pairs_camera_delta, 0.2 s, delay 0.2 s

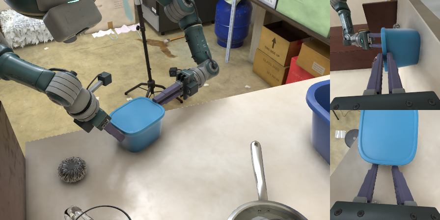R -131 62 868, 33 46 82, 72 44 -54, 30. L -22 -23 944, -70 46 -54, 1 77 64, 9. Camera 667, -1 -77 -64

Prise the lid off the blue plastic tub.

R: position x=-8 y=-8 z=-20 rotation rx=+0.0 ry=-0.4 rz=-0.3 | L: position x=+0 y=-17 z=-15 rotation rx=-0.1 ry=-0.1 rz=-0.1 grip=-9
